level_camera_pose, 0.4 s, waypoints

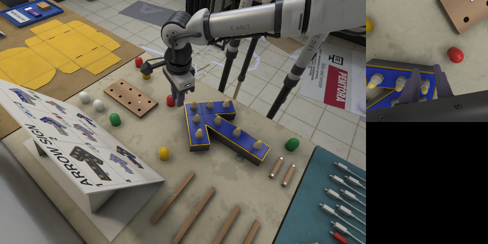R -1 455 431, 0 100 0, -46 0 89, 24. Base. Camera 548, 3 80 60, 100 -4 0
R500614358500600500454500589024 B500500500

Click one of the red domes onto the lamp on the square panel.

R494619373500600500442500582046
